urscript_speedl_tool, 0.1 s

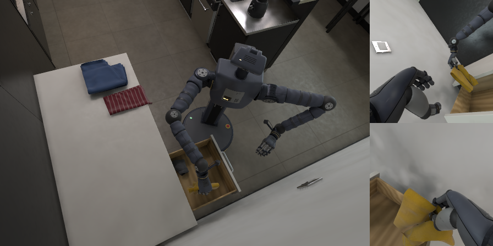R 270 1338 196, -1 100 3, 40 3 -91, 0, tips 12 52 119, 24 56 125, 3 60 127, -12 51 122, -28 53 109. L 629 1311 428, -57 61 -55, 37 78 50, 45, tips 15 -17 124, 21 -77 125, 4 -77 125, -13 -77 122, -27 -79 109. Base. Camera 2252, 10 90 42, 99 -11 0

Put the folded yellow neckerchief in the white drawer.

speedl(in_tool([-0.073, -0.077, 0.007, 0.03, 0.04, 0.14]), a=5) # right
rq_move(255) # right
set_thumb([0.000, 0.000, 0.000]) # right
set_index([0.000, 0.000, 0.000]) # right
set_middle([0.000, 0.000, 0.000]) # right
set_ring([0.000, 0.000, 0.000]) # right
set_little([0.000, 0.000, 0.000]) # right
speedl(in_tool([0.006, -0.003, 0.008, 0.00, 0.04, 0.02]), a=5) # left
rq_move(135) # left
set_thumb([0.000, 0.000, 0.000]) # left
set_index([0.000, 0.000, 0.000]) # left
set_middle([0.000, 0.000, 0.000]) # left
set_ring([0.000, 0.000, 0.000]) # left
set_little([0.000, 0.000, 0.000]) # left
set_base([0.015, 0.000, 0.13])
